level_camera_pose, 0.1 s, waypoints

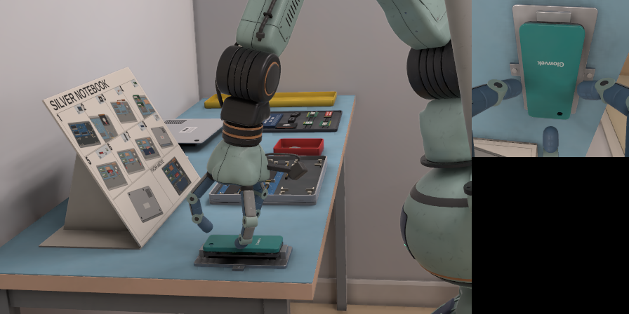R -28 389 1073, -15 98 10, -63 -2 -78, 63, tips 0 -41 143, 34 20 141, -32 19 140. Base. Camera 435, -1 24 97, 100 5 0
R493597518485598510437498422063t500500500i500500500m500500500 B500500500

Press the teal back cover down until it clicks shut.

R493597518483598509437496423038t500516489i490494491m509495493
